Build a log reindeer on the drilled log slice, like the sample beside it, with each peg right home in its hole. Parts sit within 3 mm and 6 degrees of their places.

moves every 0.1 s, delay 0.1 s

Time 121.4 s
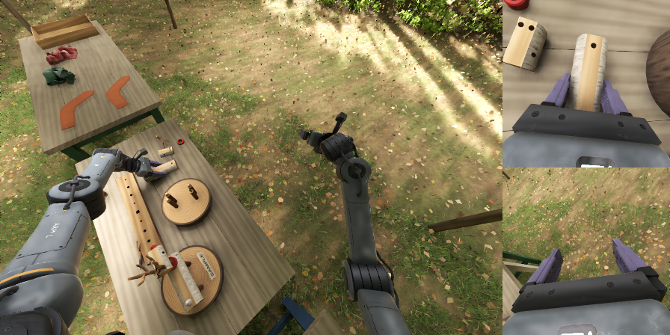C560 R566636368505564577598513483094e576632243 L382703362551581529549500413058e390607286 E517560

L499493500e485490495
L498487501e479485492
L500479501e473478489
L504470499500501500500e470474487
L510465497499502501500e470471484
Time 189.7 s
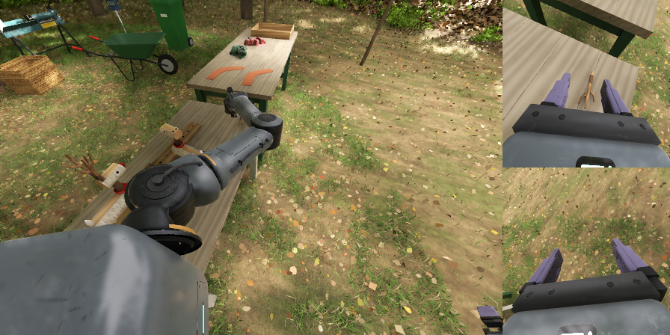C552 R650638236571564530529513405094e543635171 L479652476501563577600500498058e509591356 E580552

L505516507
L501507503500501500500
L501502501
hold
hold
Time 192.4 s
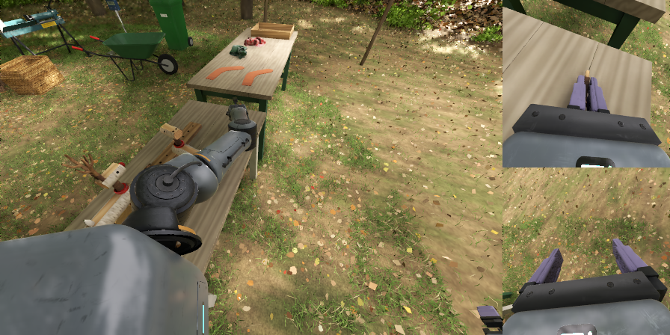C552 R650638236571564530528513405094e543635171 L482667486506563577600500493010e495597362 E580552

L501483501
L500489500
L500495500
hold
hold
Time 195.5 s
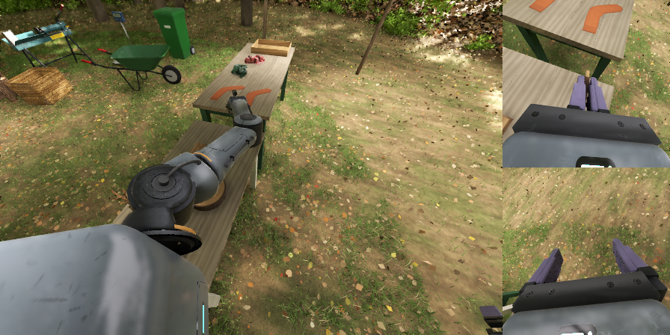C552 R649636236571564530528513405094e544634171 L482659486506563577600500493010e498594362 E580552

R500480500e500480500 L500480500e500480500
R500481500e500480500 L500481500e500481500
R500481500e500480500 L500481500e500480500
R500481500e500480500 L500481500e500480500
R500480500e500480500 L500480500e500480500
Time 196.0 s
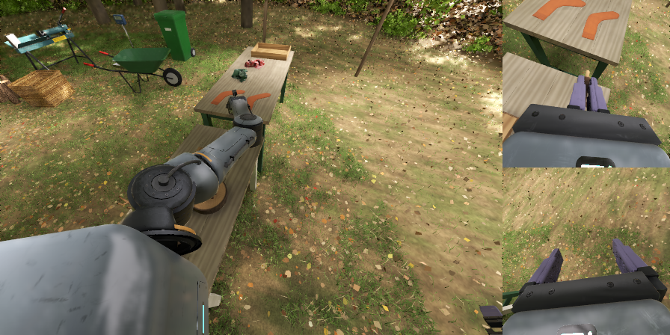C552 R649636236571564530528513405094e544634171 L482659486506563577600500493010e498594362 E580552

R500480500e500480500 L500479500e500480500
R500481500e500480500 L500480500e500480500
R500483500e499481499 L500484500e499482500
R500488499e499483498 L500488500e497485500
R500493499e499489498 L500493500e498491500
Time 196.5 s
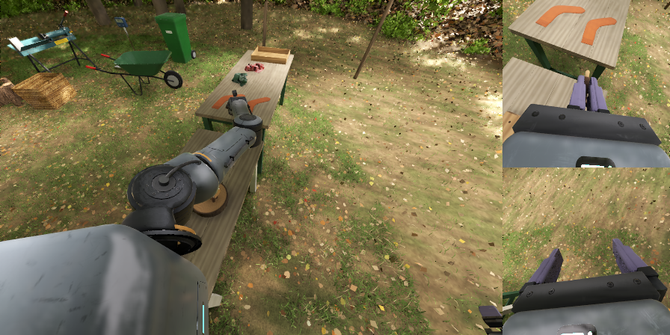C552 R649638236571564530528513405094e543635171 L482660486506563577600500493010e497595362 E580552

R500497500 L500497500
hold
hold
hold
L500499500
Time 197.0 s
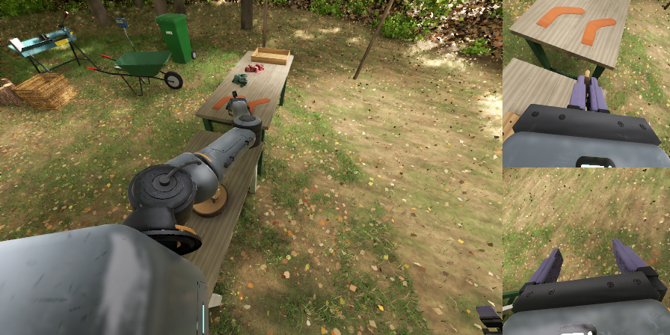C552 R650638236571564530528513405094e543635171 L482660486506563577600500493010e497595362 E580552

hold
R500499500 B497501501
B491502502
B483505503
B476507504
B469509505
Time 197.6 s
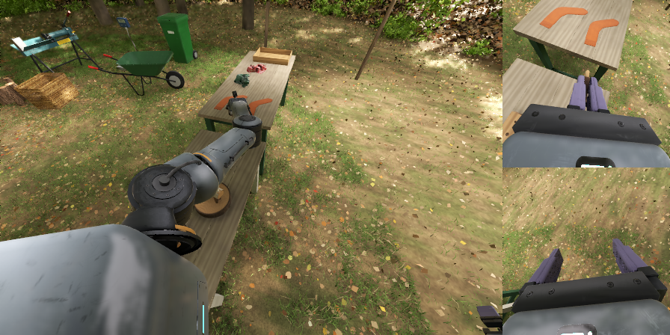C552 R650638236571564530529513405094e543635171 L482660486506563577600500493010e497595362 E580552

B463510507
B457511508
B452513509
B447515510
B443516510
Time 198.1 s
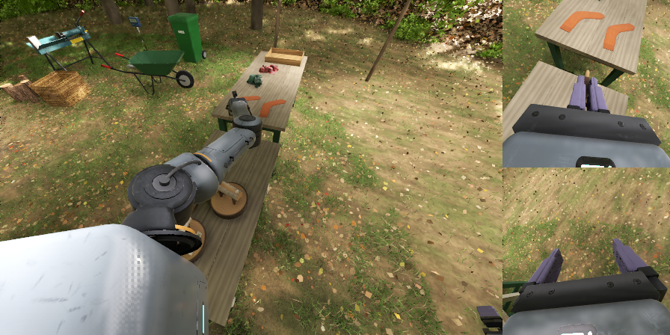C552 R650638236571564530529513405094e543635171 L482660486506563577600500493010e497595362 E580552

B439516511
B436517512
B434518512
B433518512
B432518513
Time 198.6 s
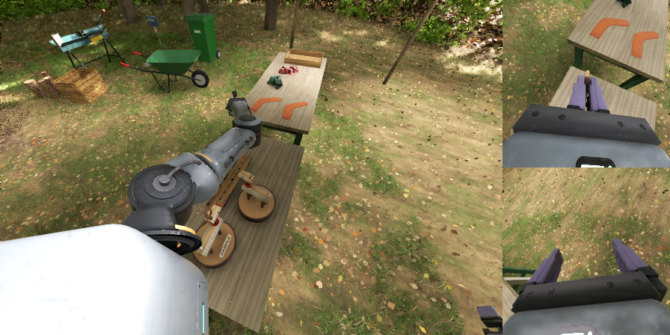C552 R650638236571564530528513405094e543635171 L482660486506563577600500493010e497595362 E580552

B432519513
B433519512
B434518512
B437517511
B440516511
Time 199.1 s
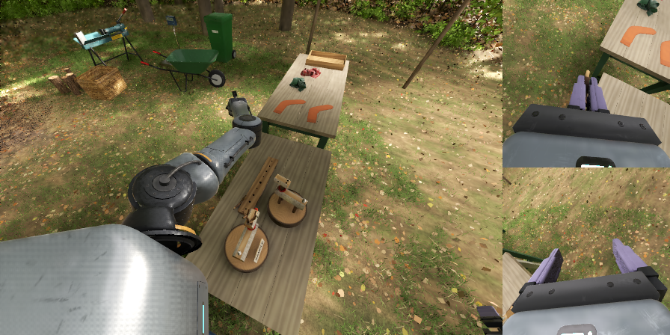C552 R649638236571564530528513405094e543635171 L482660486506563577600500493010e497595362 E580552

B444515510
B449514509
B454513509
B460511508
B466509506
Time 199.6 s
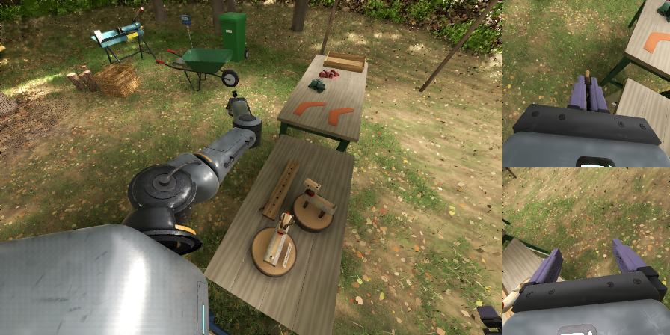C552 R649638236571564530528513405094e543635171 L482660486506563577600500493010e498595362 E580552

B472508505
B479506504
B486504503
B493502501
hold
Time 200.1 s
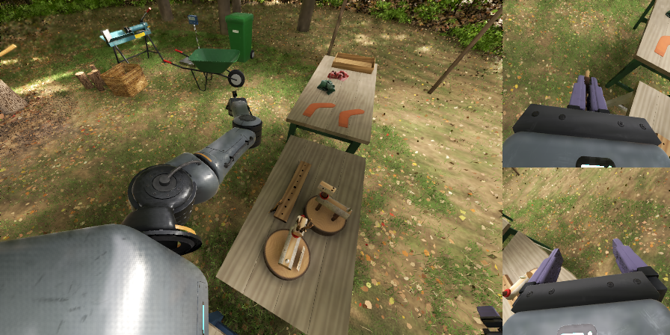C552 R649638236571564530528513405094e543635171 L482660486506563577600500493010e498595362 E580552

hold
hold
hold
hold
Le500506498
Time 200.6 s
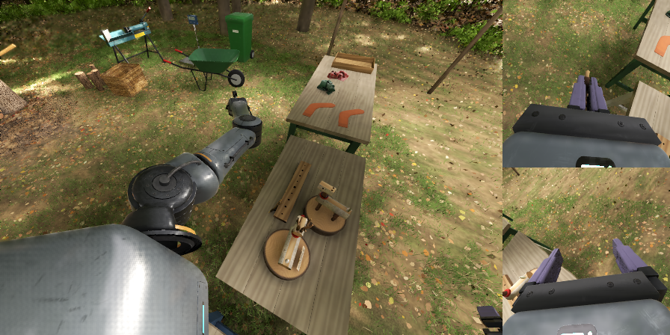C552 R650638236571564530528513405094e543635171 L482660486506563577600500493010e497595362 E580552

Le500514495
Le499520494
Le498521493
Le497520493
Le495521493
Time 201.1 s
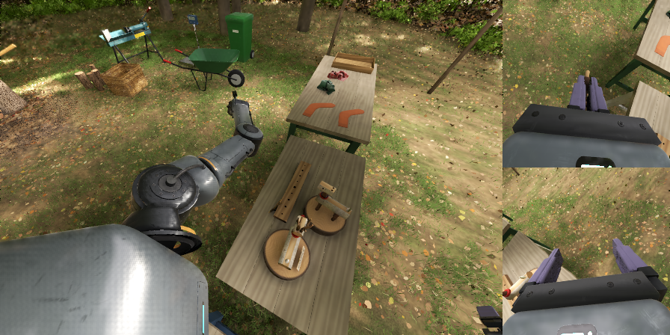C552 R650638236571564530528513405094e543635171 L482660486506563577600500493010e497605359 E580552

L501500499501500501500e496520494
L505498497501501503500e502514492
L511496494503503506500
L517493489505504510500
L523491485506505514500
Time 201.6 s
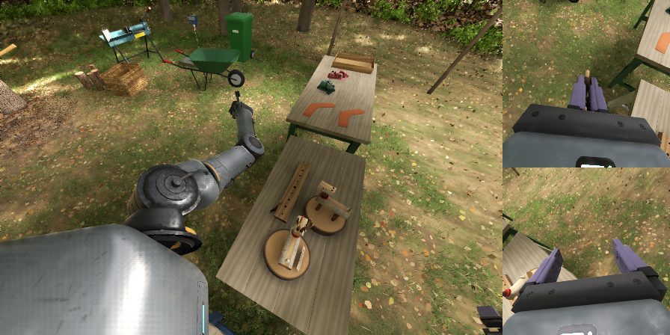C552 R649638236571564530528513405094e543635171 L486658483503560580599510489010e500613352 E580552

L527491483506506516500
L528491483507506516500
L527492483507506517500
L527494482507507517500
L527494483506507516500
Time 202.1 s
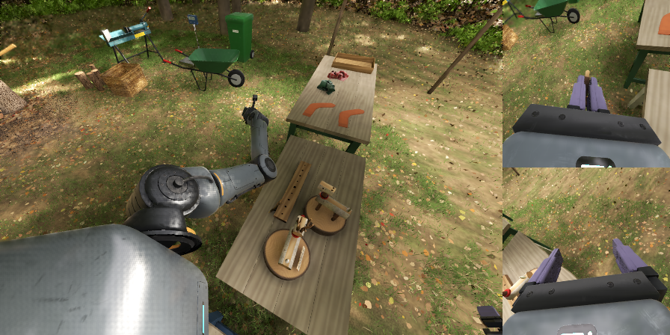C552 R650638236571564530528513405094e543635171 L502654474496550587589542481010e510623337 E580552

L527495483506507516500
L526495483506507516500
L526496481506508517500
L526495481506508517500e496518478
L526495481506508516500e495516480
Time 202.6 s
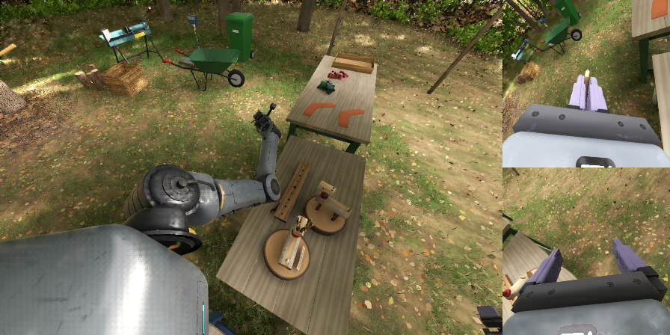C552 R650638236571564530528513405094e543635171 L516651464494538592568569475010e511632324 E580552

L526497482506508516500
L526497481506509516500
L525497480505509516500
L525497480505509516500
L525497480505509516500
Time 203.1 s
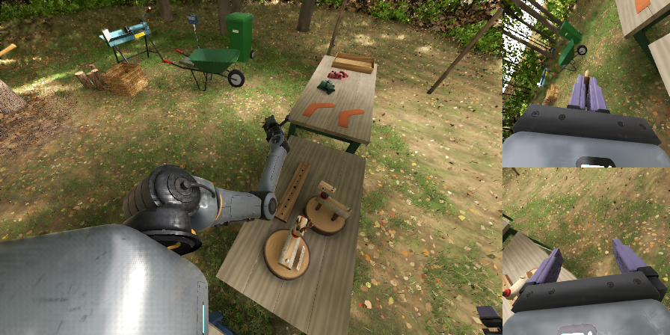C552 R650638236571564530528513405094e543635171 L531649453500528596539589474010e509639314 E580552

L524498479505509516500
L523498479505509516500
L524499479505509515500
L523499479505509515500
L523499478504510516500
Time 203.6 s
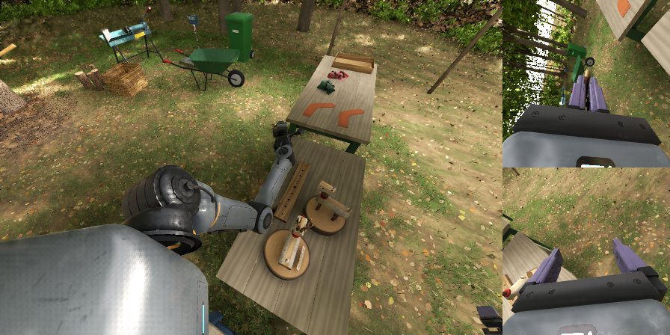C552 R650638236571564530528513405094e543635171 L544648441509520597506598479010e504644306 E580552

L522499477504510516500
L522500477504510516500
L521500476504510515500
L521500476504510515500
L520501476504510516500
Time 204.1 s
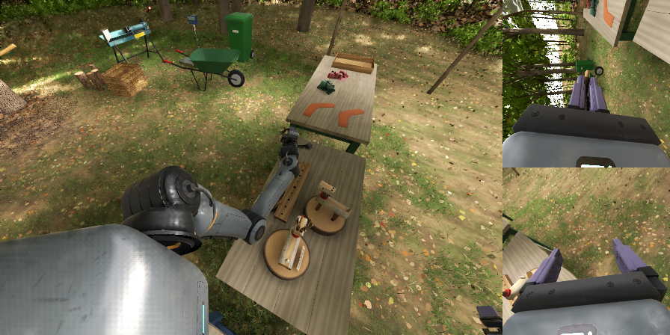C552 R650638236571564530528513405094e543635171 L556648428522518596473596488010e499649300 E580552

L520502475503510516500
L520501475503510515500e487507495
L519502474503511515500
L518502474503511515500
L518502474503511515500
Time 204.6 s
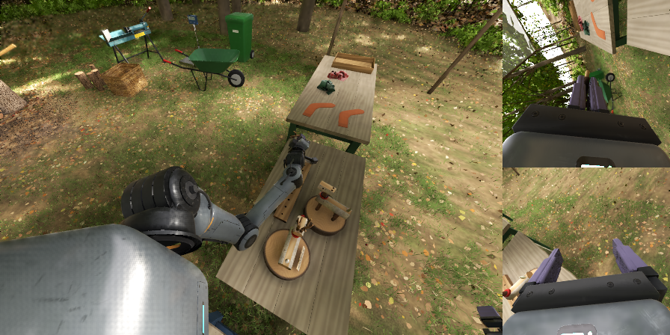C552 R649638236571564530528513405094e543635171 L567649414535521591445584502010e492652296 E580552

L518503473503511516500
L517503473503511515500
L516504472503511515500
L516504472503511515500
L516504472502511515500
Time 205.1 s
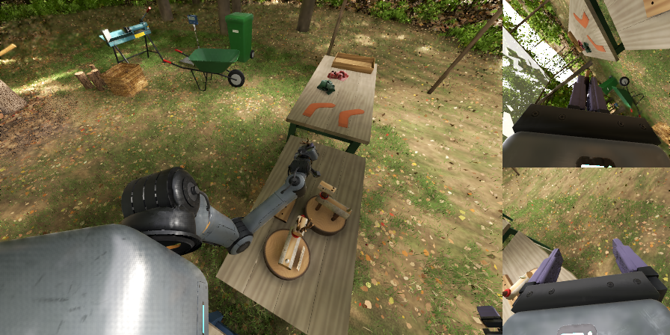C552 R650638236571564530528513405094e543635171 L576651399546528584425563520010e488654294 E580552

L516504471502512515500
L515505471502512515500
L514505471502511515500
L514505471501511515500
L514506470501512514500
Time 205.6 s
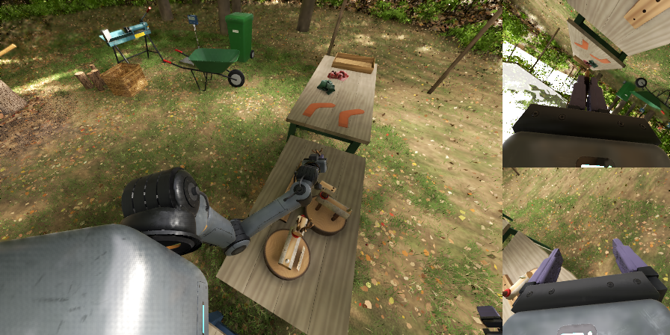C552 R650638236571564530528513405094e543635171 L585654383554541574417539539010e486655293 E580552

L513506470502512514500
L513507470502512515500
L513508470501512515500
L513509470500512514500e503498508
L512511469500513514500
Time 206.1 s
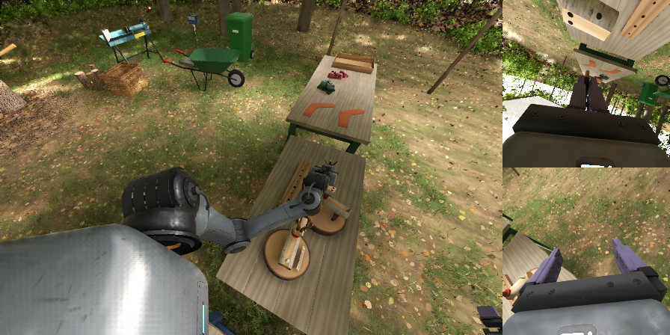C552 R650638236571564530528513405094e543635171 L592658366557554562421515559010e487654295 E580552

L511512471501512514500
L509514475501510512500
L507515481500508509500
L504514489500505505500
L502511496
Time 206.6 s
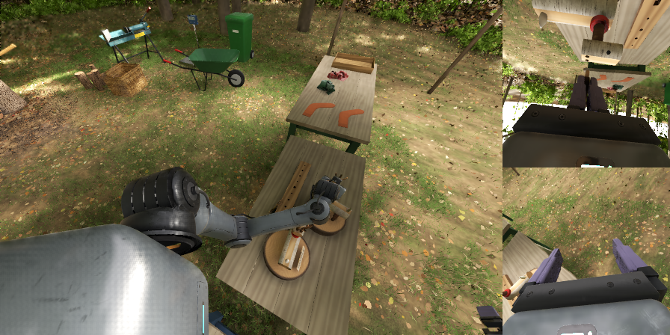C552 R650638236571564530528513405094e543635171 L597665354555564553430500572010e489653297 E580552

L500506499
L500501500
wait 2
L500500500
hold
L500501500499500501500
L500503500498500502500
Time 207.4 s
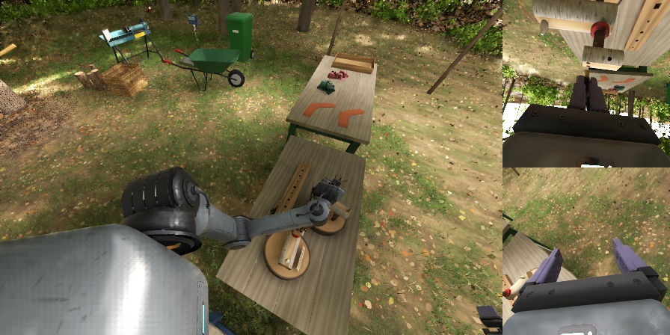C552 R649638236571564530528513405094e543635171 L597667354555565553431500572010e489653297 E580552

L501505500498501502500
L501508500498501502500
L501509500
L500507500
L500506500
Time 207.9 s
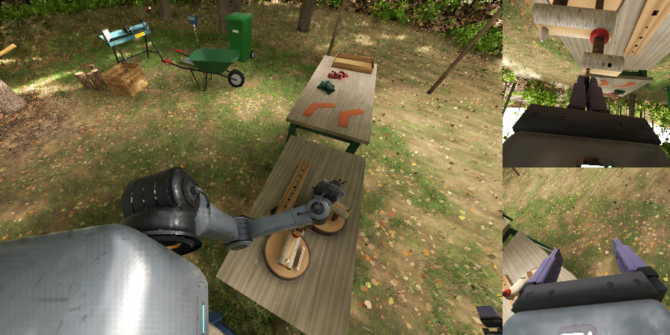C552 R650638236571564530528513405094e543635171 L597671354554568550431500573010e489653296 E580552

L500506500
L500506500501500499500
L499508499502500498500
L496512497502500499500
L497503497500500500500
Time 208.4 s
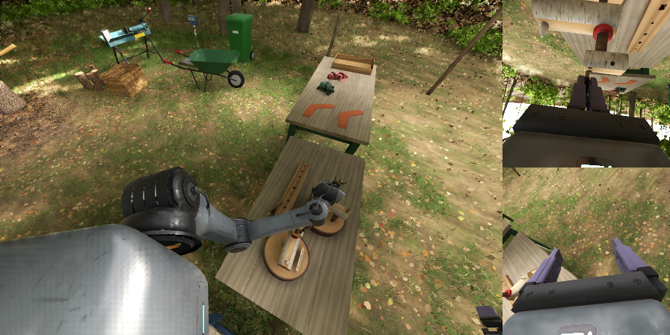C552 R650638236571564530529513405094e543635170 L599670354557563553431501573010e488654294 E580552

hold
hold
L494507495498500503500
hold
L498501497500500500500
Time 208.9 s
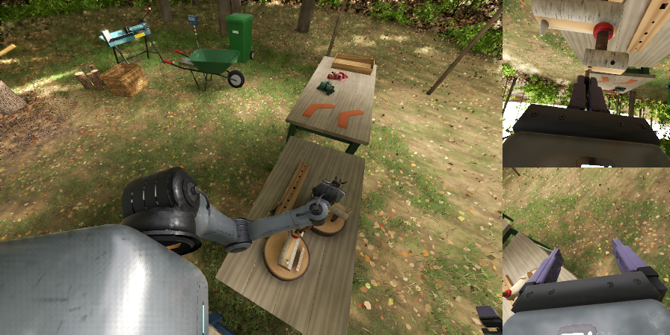C552 R650638236571564530528513405094e543635170 L599670354556565552431501573010e489654294 E580552

L499497498
L498495497
L499491498
L500493500
hold
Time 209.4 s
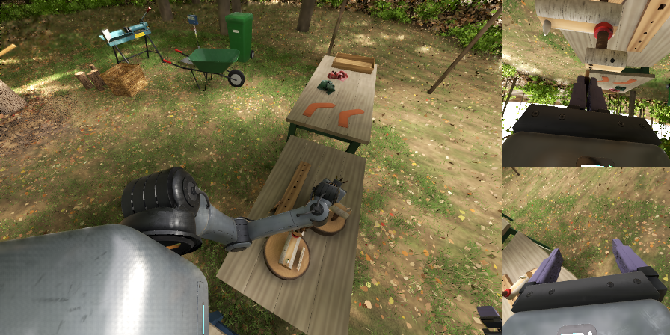C552 R650638236571564530529513405094e543635171 L598667353556564552431502572010e489654295 E580552

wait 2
L500500500
R500499500
R500497500
R500494500e500494500 L500501500e498495498
R500492500e499490499 Le497491496
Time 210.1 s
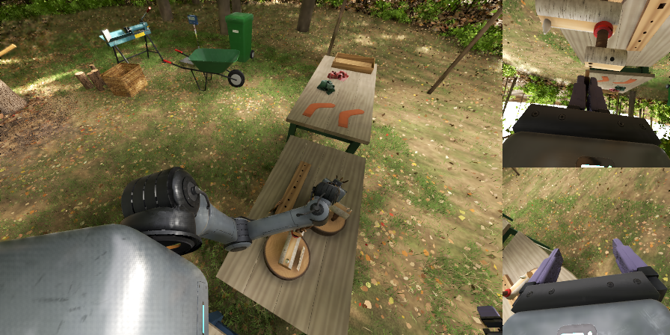C552 R649638236571564530528513405094e543634171 L598667353556564552431501572010e489653295 E580552

R500490500e499488499 Le497489495
R500489500e500487499 Le497488496
R500485500e500485500 Le496486496
R500483500e500483500 Le496484495
R500482500e500481500 Le496483495
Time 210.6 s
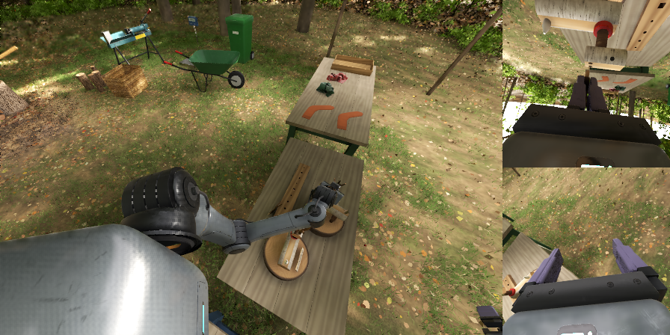C552 R650638236571564530528513405094e543634171 L598675353556564552431501572010e487653293 E580552

R500481500e500480500 Le497481496
R500480500e500479500 Le497480497
R500479500e500479500 Le498480497
R500479500e500480500 Le498480497
R500479500e500479500 Le498480498
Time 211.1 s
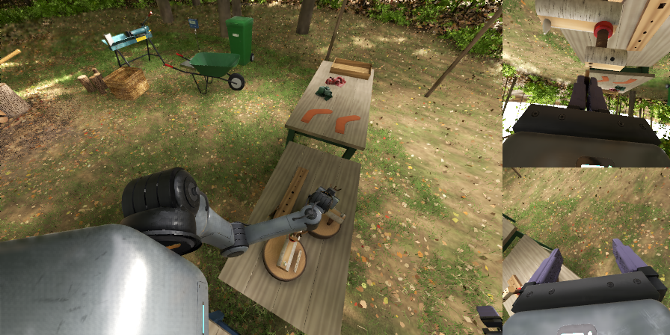C552 R649638236571564530528513405094e543633171 L598686353556564552431501572010e486654291 E580552

R500479500e500479500 Le499480499
R500480500e500480500 Le500480499
R500482500e500480499 Le500480499
R500483500e500482499 Le501481500
R500485500e500484500 Le501483500
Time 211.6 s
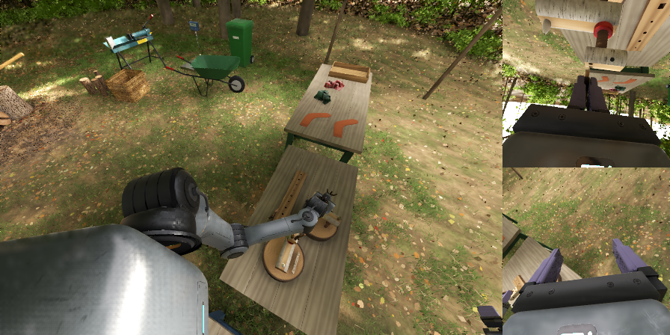C552 R649638236571564530528513405094e543634171 L598698353556564552431502572010e486654290 E580552

R500487500e500487500 Le501486500
R500489500e500489500 L500499500e501488500
R500491500e500491500 Le501491500
R500493500e500494500
R500496500e500496500
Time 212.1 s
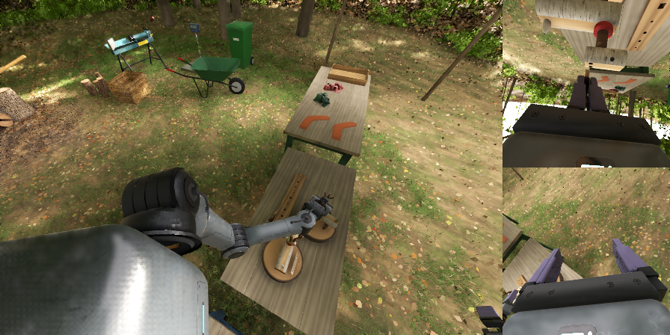C552 R649638236571564530528513405094e543634171 L598704353556564552431502572010e486655290 E580552

hold
hold
hold
hold
L499501501499499501500
L499503501499498502500
